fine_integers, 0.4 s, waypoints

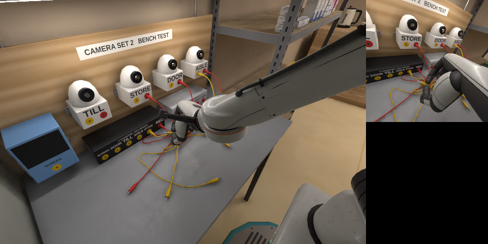R 577 109 931, 38 16 -91, 69 -70 17, 0, tips 25 52 154, 26 78 156, 9 65 88, -14 61 79, -31 60 72. Base. Camera 240 401 1344, 55 -55 -63, -71 -71 0
57733,10856,93055,28198,12055,6566,0,2517,5154,15438,2614,7753,15645,918,6470,8789,-1435,6129,7877,-3148,5969,7150,0,0,0

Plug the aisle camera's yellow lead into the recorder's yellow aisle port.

59111,13157,87858,28865,8676,5654,0,2767,6554,14738,2864,6504,14945,918,6370,8889,-1448,6110,7907,-3071,5937,7188,-1,0,0
